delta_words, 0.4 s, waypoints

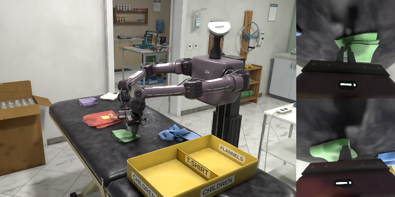R -113 712 1558, 17 88 -45, 94 0 35, 0. L -73 693 1479, -12 94 32, -93 1 -38, 11. Base. Camera 1576, 0 31 95, 100 -2 0

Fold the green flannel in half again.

R down 2 tipaway 0 L right 17 up 2 away 7 ccw 11 close 5 B500500500
